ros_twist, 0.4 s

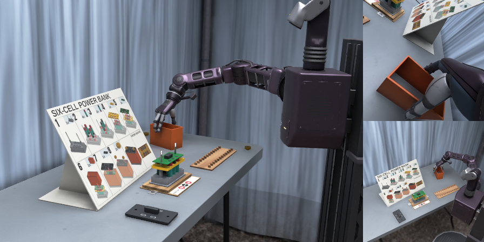R 512 -409 75, 0 0 -100, 64 77 0, 81, tips 13 -10 103, 20 89 104, 6 89 106, -8 34 55, -18 33 50. Base. Camera 386 1247 505, 4 -97 -23, -100 -5 3

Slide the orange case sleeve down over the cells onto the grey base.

twist: {linear: {x: 0.000, y: 0.000, z: 0.000}, angular: {x: 0.00, y: 0.00, z: 0.00}}
gripper: {position: 0.068}
thumb: {thumb_x: 0.000, thumb_y: 0.032, thumb_z: 0.001}
index: {index_x: 0.000, index_y: -0.023, index_z: 0.002}
middle: {middle_x: 0.000, middle_y: -0.018, middle_z: 0.000}
ring: {ring_x: 0.000, ring_y: 0.000, ring_z: 0.000}
little: {little_x: 0.000, little_y: 0.000, little_z: 0.000}
cmd_vel: {linear: {x: 0.000, y: 0.000}, angular: {z: 0.000}}
